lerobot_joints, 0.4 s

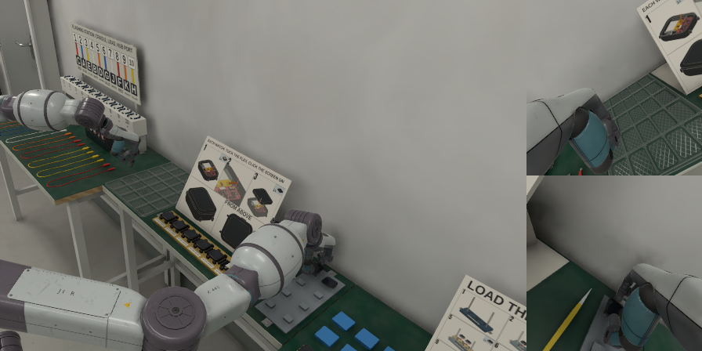R joints 111 40 -74 65 64 -55 15, 1010 -320 29, 2 -7 -100, 98 19 1, 15, tips 24 33 133, 26 82 135, 9 55 84. L joints 96 82 -59 123 58 -71 56, 668 431 117, 0 0 -100, -98 -21 0, 0, tips 30 -54 100, 26 -60 154, 8 -54 93. Torso joints 290. Base. Camera 302 -979 868, 51 71 -49, 83 -55 8
{"right_j1.pos": 110.5, "right_j2.pos": 39.7, "right_j3.pos": -74.0, "right_j4.pos": 64.7, "right_j5.pos": 64.0, "right_j6.pos": -54.9, "right_j7.pos": 14.8, "right_grip.pos": 13, "right_thumb_x.pos": 24.2, "right_thumb_y.pos": 33.0, "right_thumb_z.pos": 133.0, "right_index_x.pos": 25.7, "right_index_y.pos": 81.8, "right_index_z.pos": 135.0, "right_middle_x.pos": 8.5, "right_middle_y.pos": 54.8, "right_middle_z.pos": 84.2, "left_j1.pos": 96.0, "left_j2.pos": 82.4, "left_j3.pos": -59.2, "left_j4.pos": 123.1, "left_j5.pos": 57.7, "left_j6.pos": -70.6, "left_j7.pos": 55.9, "left_grip.pos": 0, "left_thumb_x.pos": 29.7, "left_thumb_y.pos": -54.2, "left_thumb_z.pos": 99.9, "left_index_x.pos": 25.8, "left_index_y.pos": -59.5, "left_index_z.pos": 153.6, "left_middle_x.pos": 8.2, "left_middle_y.pos": -54.0, "left_middle_z.pos": 93.4, "t1.pos": 290.2, "forward.pos": 0.0, "left.pos": 0.0, "turn_left.pos": 0.0}

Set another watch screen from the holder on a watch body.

{"right_j1.pos": 110.9, "right_j2.pos": 43.1, "right_j3.pos": -74.7, "right_j4.pos": 72.6, "right_j5.pos": 62.4, "right_j6.pos": -57.0, "right_j7.pos": 19.8, "right_grip.pos": 10, "right_thumb_x.pos": 24.2, "right_thumb_y.pos": 33.8, "right_thumb_z.pos": 132.1, "right_index_x.pos": 25.6, "right_index_y.pos": 78.7, "right_index_z.pos": 134.0, "right_middle_x.pos": 8.5, "right_middle_y.pos": 54.7, "right_middle_z.pos": 84.1, "left_j1.pos": 96.0, "left_j2.pos": 82.4, "left_j3.pos": -59.2, "left_j4.pos": 123.1, "left_j5.pos": 57.7, "left_j6.pos": -70.6, "left_j7.pos": 55.9, "left_grip.pos": 0, "left_thumb_x.pos": 29.9, "left_thumb_y.pos": -54.6, "left_thumb_z.pos": 100.1, "left_index_x.pos": 26.4, "left_index_y.pos": -59.3, "left_index_z.pos": 153.6, "left_middle_x.pos": 8.1, "left_middle_y.pos": -53.8, "left_middle_z.pos": 93.0, "t1.pos": 290.3, "forward.pos": 0.0, "left.pos": 0.0, "turn_left.pos": 0.0}
